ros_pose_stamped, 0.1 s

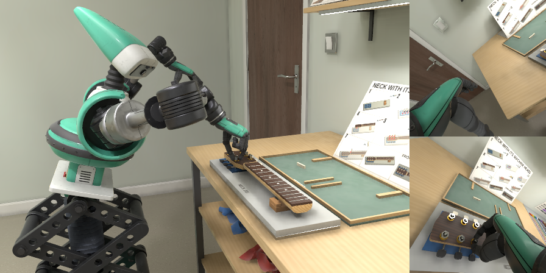R 471 -170 66, 0 1 -100, 95 -30 0, 2, tips 14 35 124, 16 58 125, 6 45 62, -10 42 56, -22 42 51. L 403 230 224, 0 0 -100, -100 0 0, 96, tips 15 12 123, 21 -106 124, 4 -106 125, -13 -107 122, -28 -104 102. Base. Camera 88 -1277 432, 24 94 -25, 97 -26 -5
right_pose: {position: {x: 0.4713, y: -0.1703, z: 0.0659}, orientation: {x: -0.805, y: -0.593, z: -0.006, w: 0.005}}
right_gripper: {position: 0.0020}
right_thumb: {thumb_x: 0.0138, thumb_y: 0.0347, thumb_z: 0.1239}
right_index: {index_x: 0.0165, index_y: 0.0584, index_z: 0.1249}
right_middle: {middle_x: 0.0064, middle_y: 0.0450, middle_z: 0.0623}
right_ring: {ring_x: -0.0098, ring_y: 0.0419, ring_z: 0.0564}
right_little: {little_x: -0.0221, little_y: 0.0419, little_z: 0.0511}
left_pose: {position: {x: 0.4028, y: 0.2299, z: 0.2242}, orientation: {x: -0.708, y: 0.706, z: 0.001, w: 0.002}}
left_gripper: {position: 0.0960}
left_thumb: {thumb_x: 0.0151, thumb_y: 0.0120, thumb_z: 0.1231}
left_index: {index_x: 0.0211, index_y: -0.1057, index_z: 0.1242}
left_middle: {middle_x: 0.0040, middle_y: -0.1062, middle_z: 0.1253}
left_ring: {ring_x: -0.0125, ring_y: -0.1069, ring_z: 0.1215}
left_little: {little_x: -0.0281, little_y: -0.1044, little_z: 0.1022}
base: {forward: 0.0000, left: 0.0000, turn_left: 0.000}

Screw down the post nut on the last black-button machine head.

right_pose: {position: {x: 0.4727, y: -0.1717, z: 0.0660}, orientation: {x: -0.934, y: -0.356, z: -0.001, w: 0.001}}
right_gripper: {position: 0.0002}
right_thumb: {thumb_x: 0.0164, thumb_y: 0.0484, thumb_z: 0.1198}
right_index: {index_x: 0.0178, index_y: 0.0466, index_z: 0.1207}
right_middle: {middle_x: 0.0064, middle_y: 0.0445, middle_z: 0.0629}
right_ring: {ring_x: -0.0099, ring_y: 0.0420, ring_z: 0.0563}
right_little: {little_x: -0.0217, little_y: 0.0419, little_z: 0.0509}
left_pose: {position: {x: 0.4031, y: 0.2302, z: 0.2242}, orientation: {x: -0.708, y: 0.706, z: 0.001, w: 0.001}}
